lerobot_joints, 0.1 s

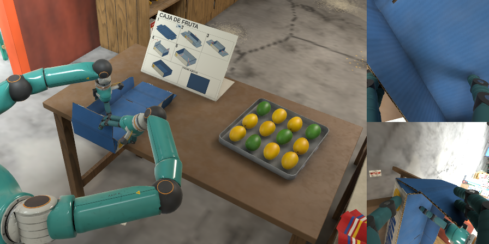R joints 104 74 -60 95 131 -64 -72, 546 -93 898, -5 76 -65, -33 61 73, 86, tips 0 -52 145, 12 50 147, -12 52 146. L joints 125 30 -75 45 -100 95 -82, 691 82 833, 12 17 -98, -53 -82 -21, 126, tips 0 75 145, 12 -74 147, -12 -74 147. Torso joints 310. Base. Camera -225 -820 1839, 66 38 -64, 53 -85 5
{"right_j1.pos": 103.7, "right_j2.pos": 73.9, "right_j3.pos": -59.6, "right_j4.pos": 95.2, "right_j5.pos": 131.0, "right_j6.pos": -64.3, "right_j7.pos": -71.6, "right_grip.pos": 68, "right_thumb_x.pos": 0.0, "right_thumb_y.pos": -52.3, "right_thumb_z.pos": 145.3, "right_index_x.pos": 11.5, "right_index_y.pos": 49.8, "right_index_z.pos": 146.7, "right_middle_x.pos": -11.5, "right_middle_y.pos": 51.9, "right_middle_z.pos": 146.0, "left_j1.pos": 124.8, "left_j2.pos": 30.2, "left_j3.pos": -74.8, "left_j4.pos": 45.0, "left_j5.pos": -99.7, "left_j6.pos": 95.4, "left_j7.pos": -81.5, "left_grip.pos": 100, "left_thumb_x.pos": 0.0, "left_thumb_y.pos": 75.3, "left_thumb_z.pos": 145.3, "left_index_x.pos": 11.5, "left_index_y.pos": -73.8, "left_index_z.pos": 146.6, "left_middle_x.pos": -11.5, "left_middle_y.pos": -73.9, "left_middle_z.pos": 146.6, "t1.pos": 309.6, "forward.pos": 0.0, "left.pos": 0.0, "turn_left.pos": 0.0}

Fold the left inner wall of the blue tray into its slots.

{"right_j1.pos": 104.9, "right_j2.pos": 74.2, "right_j3.pos": -61.2, "right_j4.pos": 98.3, "right_j5.pos": 127.5, "right_j6.pos": -57.5, "right_j7.pos": -60.4, "right_grip.pos": 66, "right_thumb_x.pos": 0.0, "right_thumb_y.pos": -50.9, "right_thumb_z.pos": 145.3, "right_index_x.pos": 11.5, "right_index_y.pos": 50.5, "right_index_z.pos": 147.1, "right_middle_x.pos": -11.5, "right_middle_y.pos": 50.4, "right_middle_z.pos": 147.0, "left_j1.pos": 124.0, "left_j2.pos": 29.7, "left_j3.pos": -76.7, "left_j4.pos": 46.1, "left_j5.pos": -101.7, "left_j6.pos": 95.0, "left_j7.pos": -80.9, "left_grip.pos": 92, "left_thumb_x.pos": 0.0, "left_thumb_y.pos": 60.4, "left_thumb_z.pos": 149.8, "left_index_x.pos": 11.5, "left_index_y.pos": -72.4, "left_index_z.pos": 147.3, "left_middle_x.pos": -11.5, "left_middle_y.pos": -73.9, "left_middle_z.pos": 146.5, "t1.pos": 309.2, "forward.pos": 0.1, "left.pos": 0.0, "turn_left.pos": 0.0}
